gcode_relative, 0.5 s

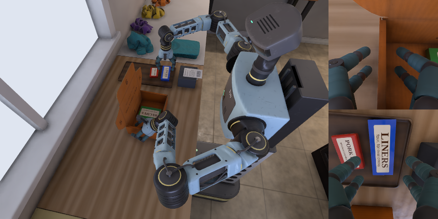R 443 -343 85, 0 0 -100, -100 -7 0, 70, tips 19 -43 131, 19 43 131, -19 43 131, -19 -43 131. L 507 112 45, 70 -3 -72, -4 -100 0, 40, tips 18 28 131, 19 -28 131, -19 -28 131, -19 28 131. Base. Camera 293 508 846, 11 -56 -82, -98 -18 -1

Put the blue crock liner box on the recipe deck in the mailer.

T1 G91 G1 X2.1 Y0.3 Z-23.8 A0.0 B0.0 C0.0 S47.6
T1 M100 (thumb) 0.0 0.1 0.2
T1 M100 (index) 0.0 0.0 0.2
T1 M100 (middle) 0.0 0.6 0.2
T1 M100 (ring) 0.0 1.1 0.2
T2 G91 G1 X0.0 Y0.0 Z0.0 A0.0 B0.0 C0.0 S39.8
